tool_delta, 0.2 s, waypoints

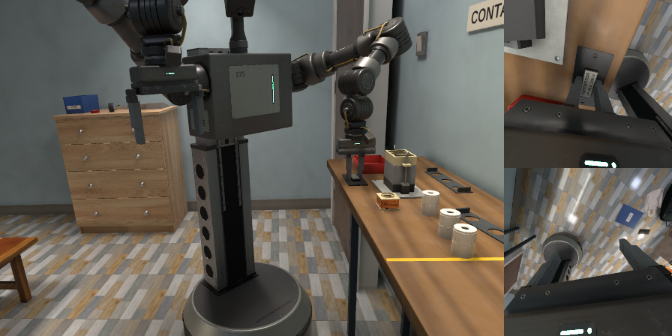R -158 96 630, 0 100 0, -78 0 -63, 110. L 309 323 1024, 0 100 0, -100 0 7, 23. Base. Camera 1160, -1 27 96, 100 5 0

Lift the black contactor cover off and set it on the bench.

R500500500 L500500500500500500517 B500500500
